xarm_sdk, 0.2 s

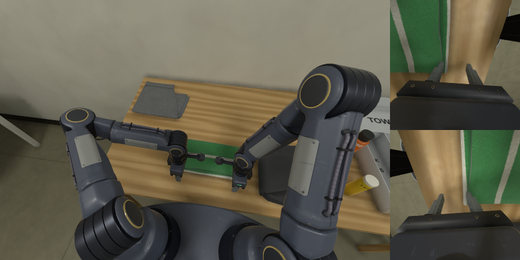R 312 -124 34, -8 0 -100, 100 -4 -8, 55. L 324 115 34, -9 0 -100, -100 4 9, 55. Base. Head 8 55. Camera 44 11 778, 57 8 -82, 14 -99 0
right.set_servo_cartesian([312.1, -123.6, 34.2, -175.2, 0.0, 87.6])
right.set_gripper_position(424)
left.set_servo_cartesian([323.6, 114.9, 34.1, 175.0, 0.0, -92.4])
left.set_gripper_position(425)
base.move(0.0, 0.0, 0.0)
head.move(8.0, 54.9)

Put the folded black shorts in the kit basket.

right.set_servo_cartesian([312.0, -123.4, 34.7, -175.1, -0.1, 87.6])
left.set_servo_cartesian([323.5, 115.1, 34.5, 175.0, 0.0, -92.5])
base.move(0.0, 0.1, 0.0)
head.move(7.8, 55.0)
